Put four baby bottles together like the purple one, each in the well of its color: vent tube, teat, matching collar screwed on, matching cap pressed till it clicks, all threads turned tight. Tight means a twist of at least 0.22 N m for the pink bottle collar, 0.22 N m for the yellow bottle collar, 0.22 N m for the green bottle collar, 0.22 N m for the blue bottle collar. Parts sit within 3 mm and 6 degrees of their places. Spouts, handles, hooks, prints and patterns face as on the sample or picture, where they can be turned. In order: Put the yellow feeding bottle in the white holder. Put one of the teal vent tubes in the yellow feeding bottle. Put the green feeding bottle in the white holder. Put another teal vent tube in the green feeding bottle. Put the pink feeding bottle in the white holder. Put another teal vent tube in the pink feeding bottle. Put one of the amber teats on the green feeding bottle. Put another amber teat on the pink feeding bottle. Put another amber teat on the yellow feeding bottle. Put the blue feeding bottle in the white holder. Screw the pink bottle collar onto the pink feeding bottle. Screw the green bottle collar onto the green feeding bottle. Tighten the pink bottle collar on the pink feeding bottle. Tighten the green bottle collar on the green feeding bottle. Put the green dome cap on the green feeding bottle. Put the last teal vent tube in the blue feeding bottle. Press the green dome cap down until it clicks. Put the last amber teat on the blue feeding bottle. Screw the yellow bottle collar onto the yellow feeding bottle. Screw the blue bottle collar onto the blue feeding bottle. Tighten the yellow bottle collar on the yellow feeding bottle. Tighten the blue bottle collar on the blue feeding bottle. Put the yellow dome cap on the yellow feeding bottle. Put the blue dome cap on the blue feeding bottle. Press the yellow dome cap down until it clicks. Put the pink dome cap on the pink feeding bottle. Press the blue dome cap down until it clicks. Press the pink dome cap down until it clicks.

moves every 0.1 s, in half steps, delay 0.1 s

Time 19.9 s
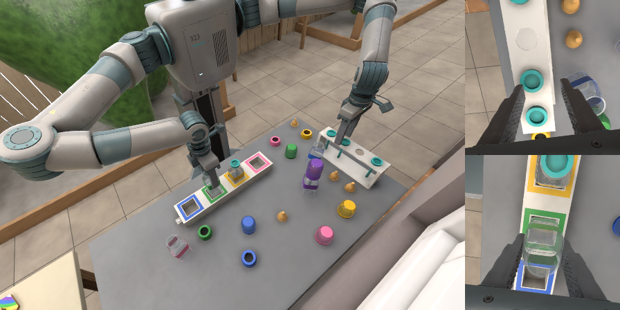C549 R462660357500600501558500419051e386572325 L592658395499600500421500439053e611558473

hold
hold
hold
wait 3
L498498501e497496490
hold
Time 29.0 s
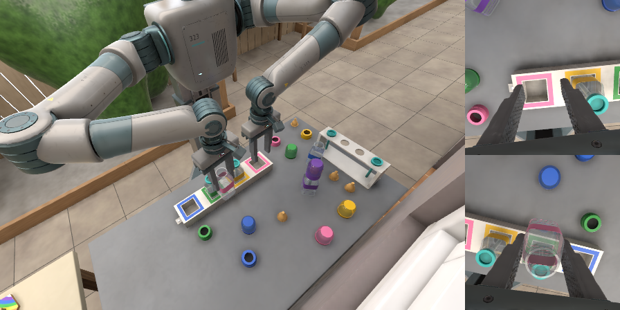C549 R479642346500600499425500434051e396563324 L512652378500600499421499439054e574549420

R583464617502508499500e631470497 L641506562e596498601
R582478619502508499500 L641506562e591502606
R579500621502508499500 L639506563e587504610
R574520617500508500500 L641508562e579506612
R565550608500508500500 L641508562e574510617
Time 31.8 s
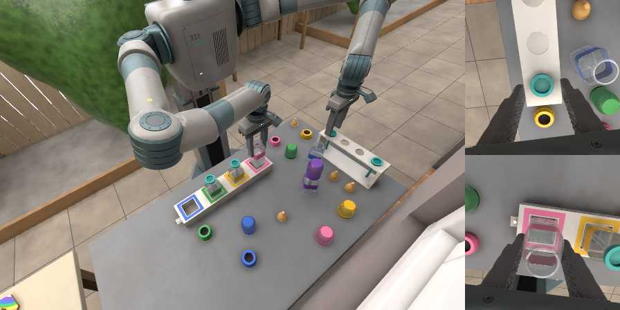C549 R507661389500600500418500442051e451574329 L586659409500600500421500439054e612553481

R498554501 L498520501500500500479e505536502
R496554502 Le504524503
R496548502
R496534502
R498520501500500500515 L496496502
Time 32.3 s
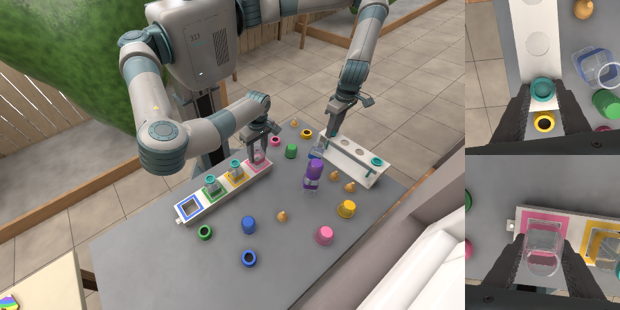C549 R507670389500600500418500442051e451581329 L586663409500600500421500439036e613558481

L496482502500500500496
R498500501 L498462501
R497484499 L498426501
R500466496 L498392501
R510442484 L494368501e491434518
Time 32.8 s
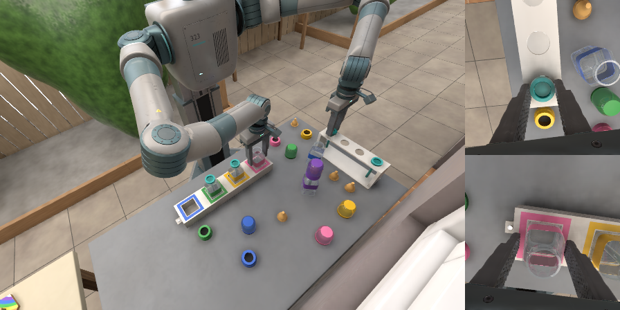C549 R507673389500600500418500442066e452582330 L586659409500600500421499439035e613556483

R522430468 L487360500e488430511
R539440441 L467372492e485432497
R552466419500500500480 L442394488e482442478
R559496397 L410430479e478456448
R559518384 L384462472e472464424
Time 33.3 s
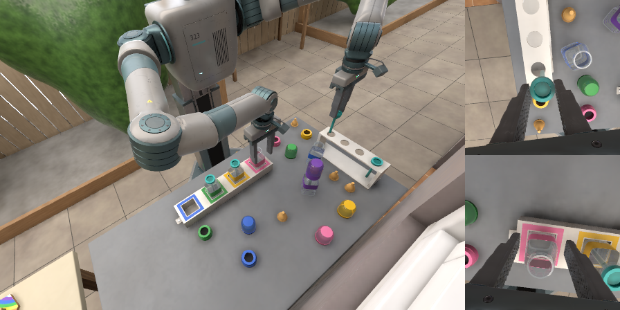C549 R513662381500600500418500442065e450574328 L582634408500600499421499439035e611543485

R552530374 L365484466
R544536371 L354496466
R533540368 L349500466
R526540367 L350502467e445480382
R515540368 L349502466
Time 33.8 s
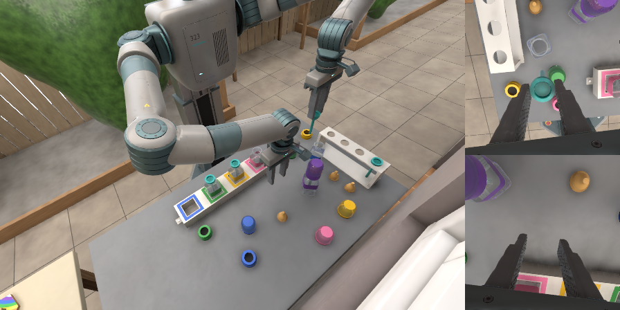C549 R523668357499600501418500442046e448577328 L558630402500600500421500439035e604537468

R509536374 L352502467
R502530395 L351502465
R498520422 L352502467
R497512454 L355504467e410494387
L363504470
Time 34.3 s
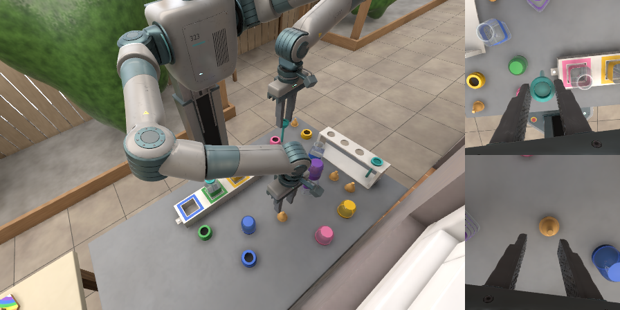C549 R526675334499600501418500442046e445581327 L529630394500600500421500439035e591533444

L386504476
L415502483
L448500491
hold
hold
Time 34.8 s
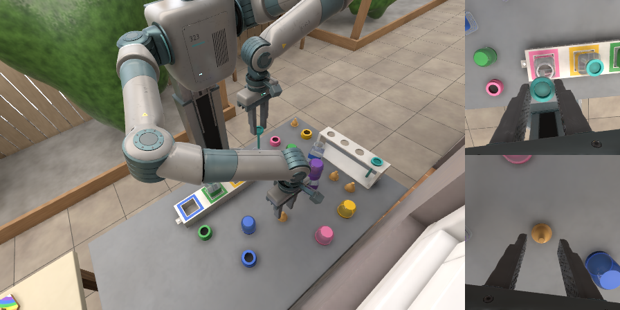C549 R525676331500600500418500442046e445582327 L508631389500600500421500439035e576532428

hold
hold
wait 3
L503500505
hold
hold
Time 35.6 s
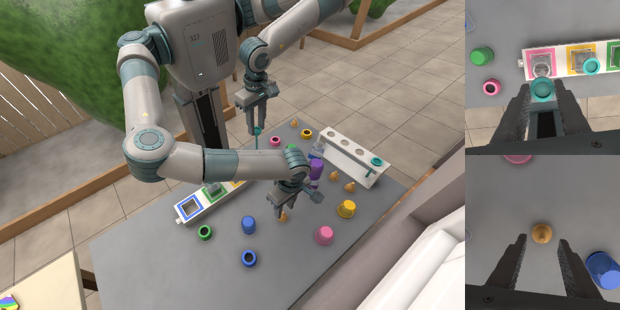C549 R526676332500600500418500442046e445582327 L507631389500600500421500439035e575533428

hold
hold
R502522504e512510505 L501520502
R502546504 L501542502
R500562504 L501574502
R501562502 L501594502
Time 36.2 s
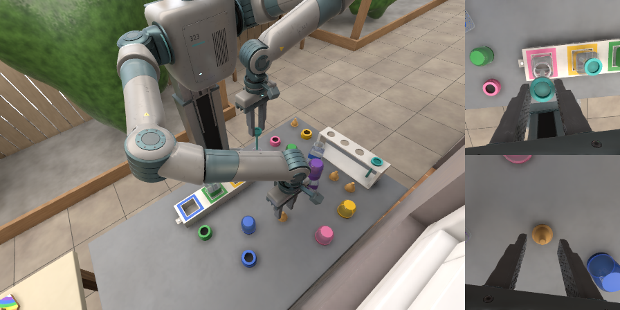C549 R526678332500600500418500442046e445583328 L507634389500600500421500439035e576534427

R501544502 L501606502e496570471
R499526503500500500472 L499604503
L499586503
L500562504
R499500503500498500500 L499536503
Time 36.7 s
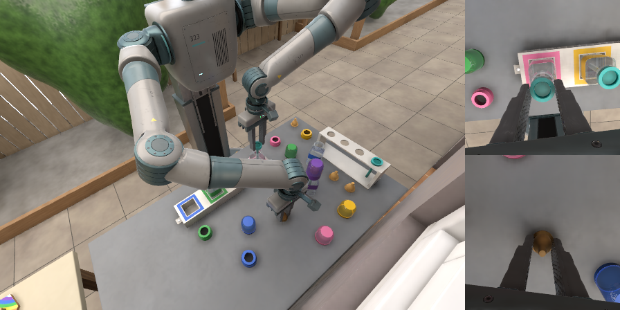C549 R526687332500600500418500442025e447588329 L507653389500600500421500439035e575547422

R497498504 L501518502500500500514
R489488506
R477474512 L501500502500498500500
R450450521 L504488503
R424432533 L512474505500496500500
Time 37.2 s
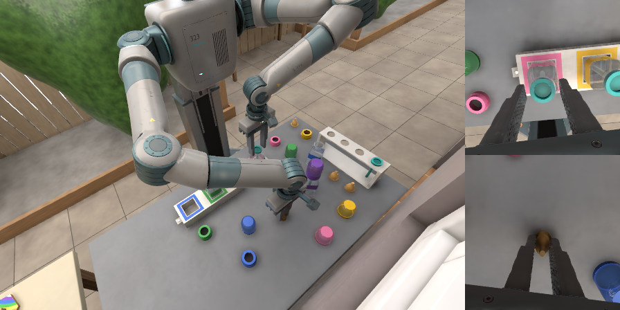C549 R525686332500600500419500442021e445587328 L507658389500600500421500439049e575550421

R401420540 L536462504500492500500
R388416549 L564458505500484500500
R383414552e391444480 L598470503499476498500e564478566
R379414554e389444486 L623486502500470500496e571488576
R379414554e389444490 L637500499500468500500
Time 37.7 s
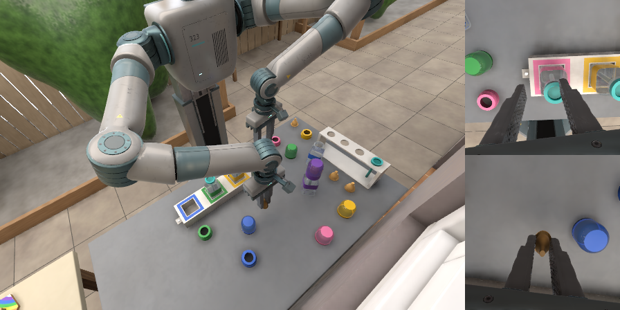C549 R507671339501600499419500442021e427578323 L516652389500600500426500433049e581546427

R377416553 L642506491500466500500
R377418553 L644508486499464498500
R375424554 L643508480499464498500
R373440555 L642508474499464498500
R375458554e389478517 L641508467500464500500
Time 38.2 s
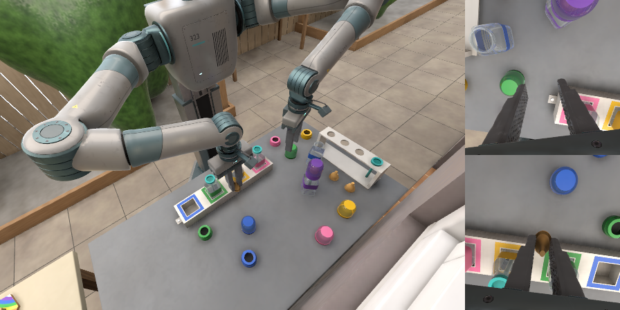C549 R483655349501600499419500442021e405568322 L543653387500600500443500418045e595547443

R393478546 L637512460500464500500
R417490536 L633518456499466498500
R449498524 L621538455499470498500e508538503
L605560459499474498500
R490498507 L587584464499478498500
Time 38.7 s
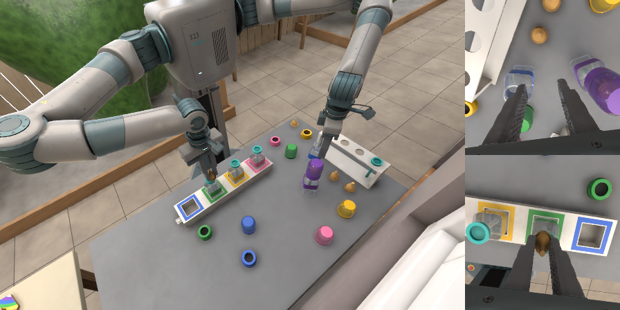C549 R463650357500600500419500442021e387566325 L569656379499600500464500407045e600552450

L569596468499482498500
L551588476499486498500
L535568484499490498500
L518542491
hold
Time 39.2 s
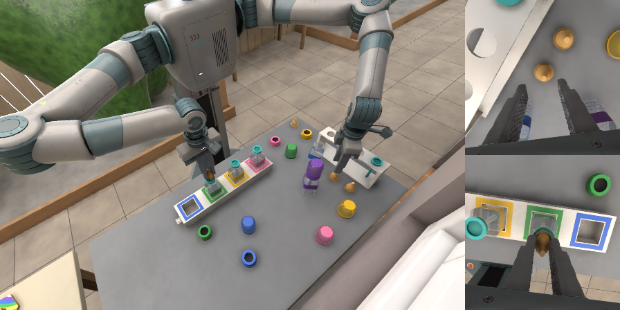C549 R462650357500600500419500442021e386566326 L583673373499600501476501403045e600565446

hold
L501500502
hold
hold
R501510502 L499522503
R499520503 L499546503e490532485
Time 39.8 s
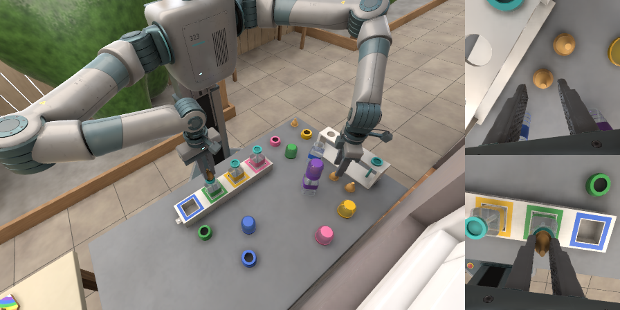C549 R462650357500600500419500442021e386566326 L584676372500600500477500403045e599567446

R499524503 L499564503e488544481
R500520500 L500562500e488544481
Re502504499 L498546501e490530489
R499506503500500500525 L499526503500500500473e494524492
Le496510497
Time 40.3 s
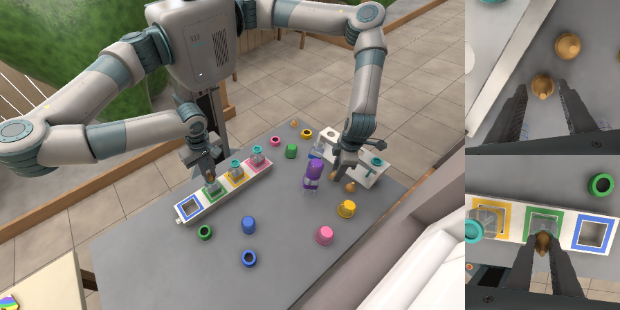C549 R462654357500600500419500442021e386568325 L584686372500600501477501403045e598573443

R498496505500500500540
R499472503
R501446502 L499500503
R501426502 L496486505
R501420502 L489466506
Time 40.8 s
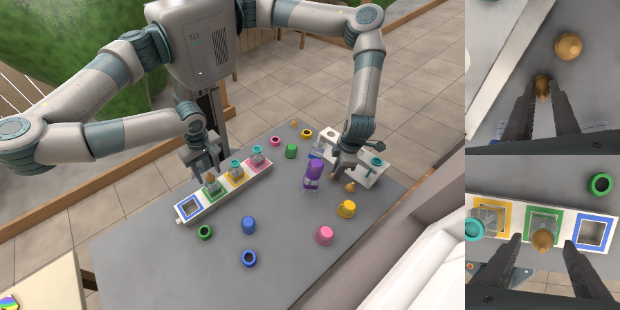C549 R462652357500600500419500442063e386566326 L584687372500600501477501403021e598574443

R499440503 L477430508497502499497
L465398511497504499500e507428514
R499484503e500488500 L453374513500506500500
L445366515500506500500
L434368516501508502500
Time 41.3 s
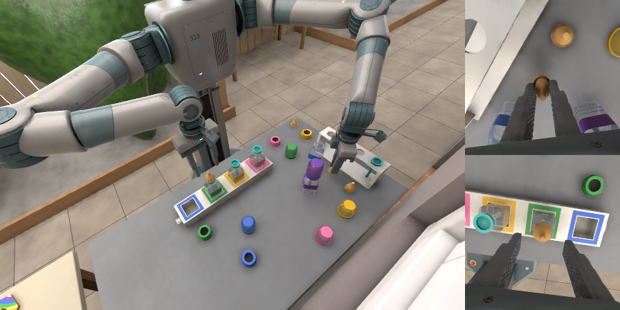C549 R462641357500600500419500442063e384562326 L580674373500600499476500403021e599564445

L423380522501508502500
L403402526503510501500
R500498504 L385424530503512501500e477446482
L368454533502516499500e466454466
L360474534500516500500
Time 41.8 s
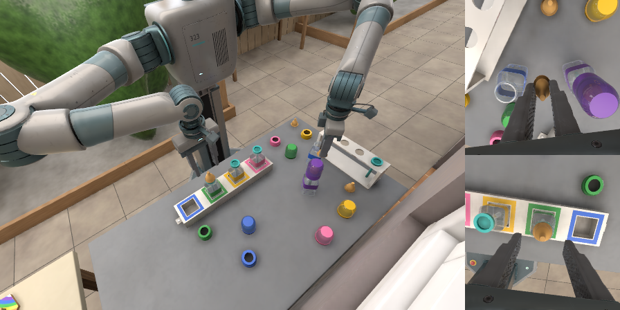C549 R462641357500600500419500442063e384560326 L564652376500600500470500405021e598549447

L354492535500516500500
L353500538501516502500
L353504538501516502500
L353506538501518502500e436492429
L355506537501516502500
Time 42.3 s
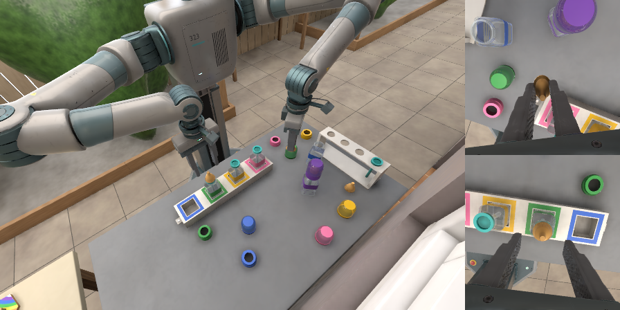C549 R462641357500600500419500442063e385560326 L535649383501600500460500408021e589544437

L362506534501516502500
L385504530501512502500
L415504524499510503500
L449502515
hold
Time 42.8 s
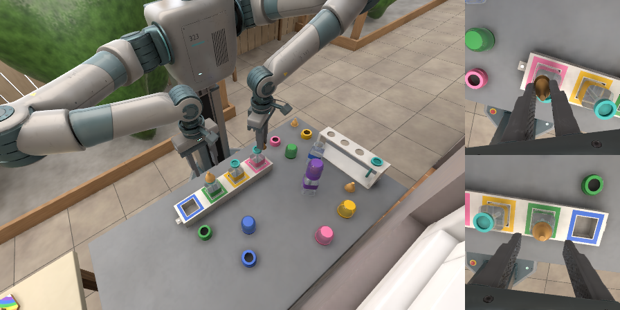C549 R462641357500600500419500442063e385560326 L510650388501600500451501413021e576543424

hold
hold
hold
L500498504
R504498503 L505498504 B499499500
R511498503 L510498506 B498497500
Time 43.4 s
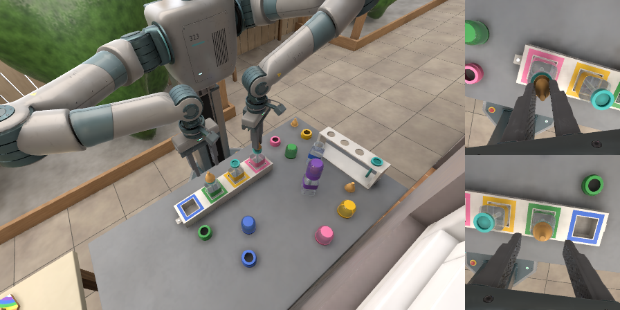C549 R462641357500600500419500442063e385560326 L507651389500600500450500414021e575543422

R518498504 L516498505 B496494500
R523498506 L523498506 B495491500
R528498506 L528498506 B494489500
R533498508 L533498508 B493488500
R538498507 L538498507 B493487500
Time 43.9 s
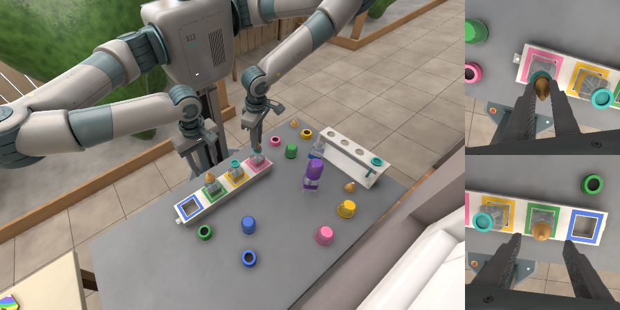C549 R461641357500600500419500442063e384560325 L506651389499600500450500414021e573543424

R539498509 L540498508 B493487500
R538498507 L538498507 B493488500
R533498508 L535500507 B494490500
R529498508 L529498508 B495491500
R524498508 L523500506499500498500 B496493500
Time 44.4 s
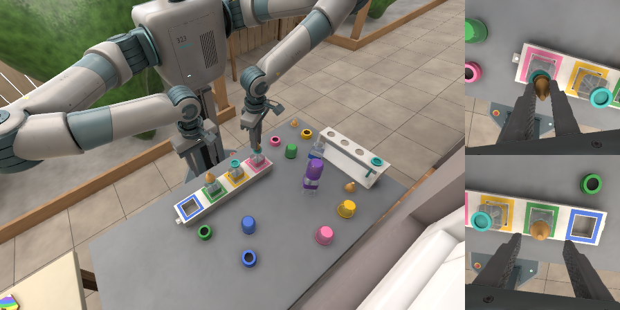C549 R461641357500600500419500442063e385560322 L506651389499600500450500414021e571543428

R516498505 L516500505
R509498504 L509498504e498496501
L506498503
hold
hold
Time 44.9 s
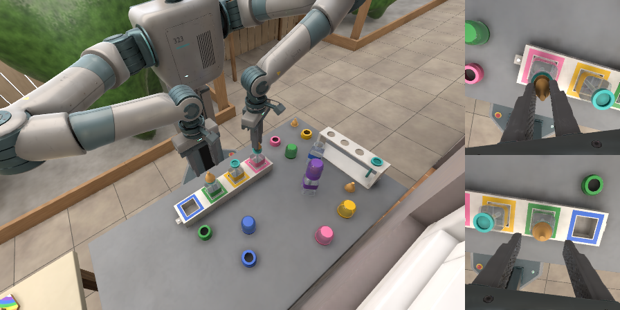C549 R462641357500600500419500442063e387560321 L507651389500600500450500414021e570543429

hold
R499498503 L499508503
L499518503
L499522503
L499518503
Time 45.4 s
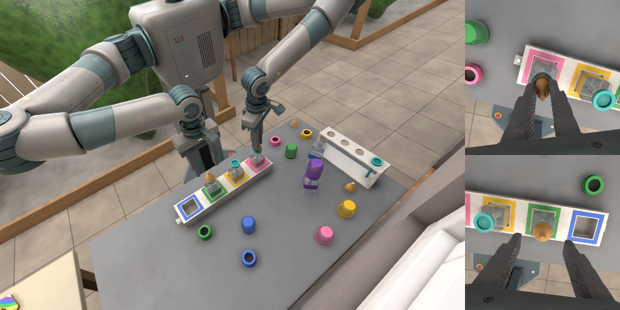C549 R462641357500600500419500442063e387560321 L507652389500600500450500414021e570543429

L499512503
L499506503500500500525
hold
L501498502
L501484502
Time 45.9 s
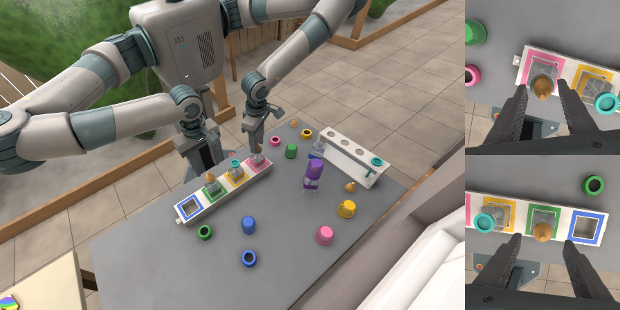C549 R462641357500600500419500442063e387560321 L507654389500600500450500414046e570545428

R505498504 L502464504
R516498510500506500500 L505436509
R535498516500512500500 L508418516
R569498525500524500500 L526426536
R601498533500534500500 L546450557e542462568
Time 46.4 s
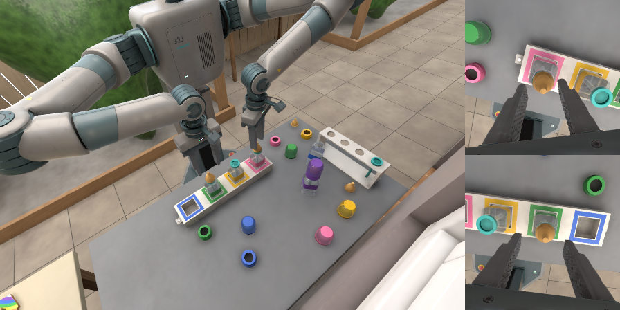C549 R464641358500600501417500444063e390560321 L507647389500600500450500414046e571540431

R626498543500542500500 L565486581e555484580
R638496548498546501507 L577516595
R643496550497546499500e656496518 L580536602
R644498551499548498500e652496527 L580550607
R641498551499548498500 L579558605
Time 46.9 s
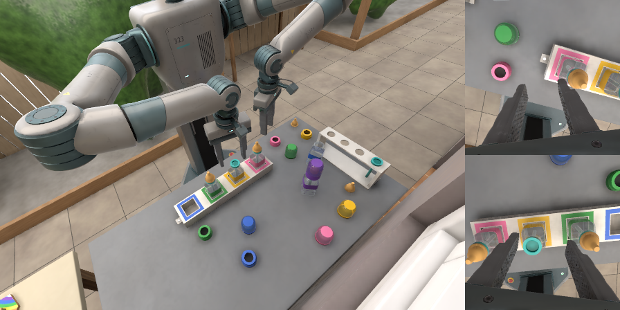C549 R487641365499600500405499467070e416559322 L519644404500600499450500414046e582537446

R641498551499548498500 L579560605
R643500550499548498500 L579562603e568576622
R643504550499548498500 L579562603e568598640
R640512549499548498500 L579564603e561604653
R638522548499546498500 L579564603e549602664
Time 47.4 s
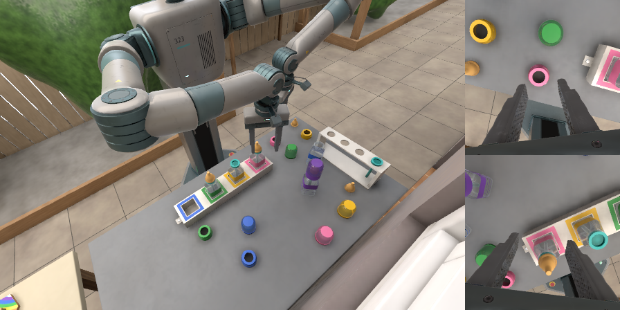C549 R515641375499600500400499500070e445559331 L535656424500600500449499414046e595549470

R637532546499546498500 L580564602e533592668
R634540545498546496500 L579562603e519588675
R633544544498546496500 L577560600e506574668
R632546542498546496500 L572558595
R629546541499544498500 L558546578
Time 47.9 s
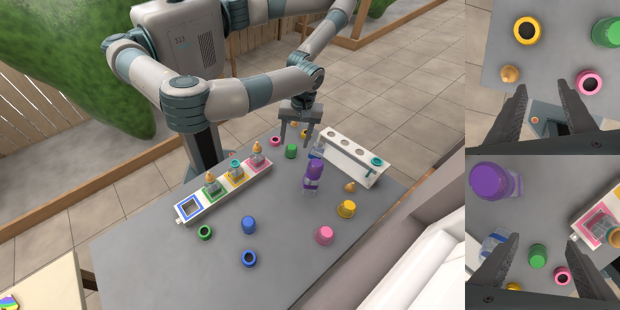C549 R543648384499600500405499531070e469565345 L551668444499600500449499414046e602568503

R622544540499542498500 L544534558e487526588
R601536533498536496500 L525518534e491516552
R575526522498526496500 L511508517e494514528
R542516512498516496500 Le498506510
R520506503
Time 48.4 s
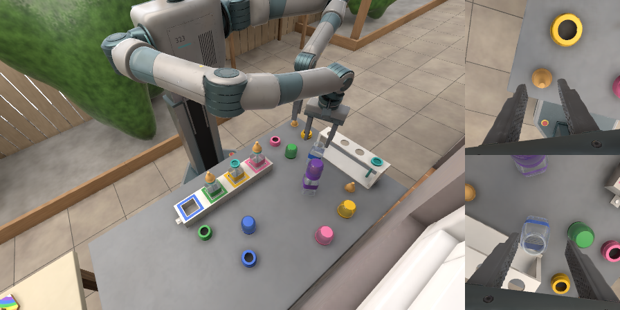C549 R566656392499600500417499556070e487573364 L560675455500600500450499414046e600573521

hold
hold
R498498501
hold
hold
hold
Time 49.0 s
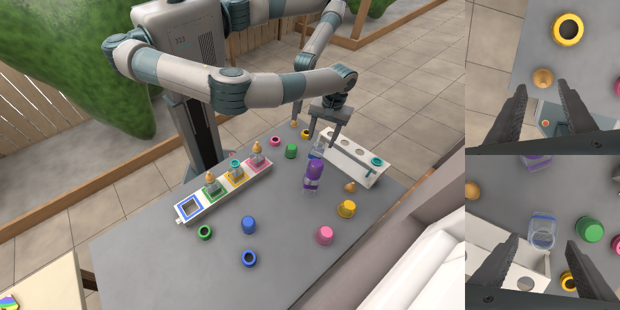C549 R569657392500600500419500559070e489574367 L560675455500600500450500414046e600574522

R495498498 L497498499
L496498497
R495498498
L495498498
hold
hold
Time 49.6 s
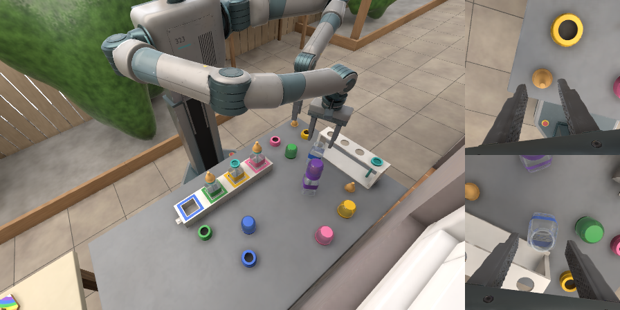C549 R568657392500600500419500558070e488574367 L560675455500600500450500414046e600574521

hold
R497534499 L498522501
R497570499 L498546501
R496598500 L498564501
R498598501 L498562501
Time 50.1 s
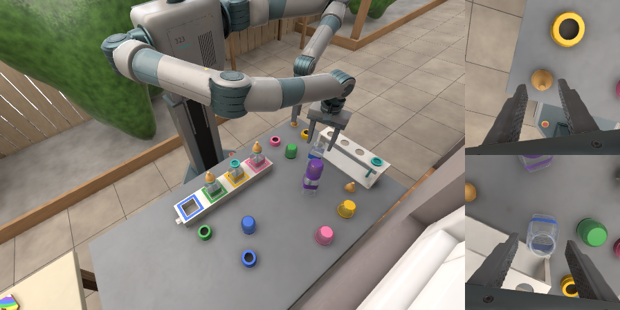C549 R568663392500600500419500558070e488577367 L560680455500600500450500414046e600575520

R498570501 L498546501
R496538502502498499478 L496524502500500500473
hold
R496502500
hold
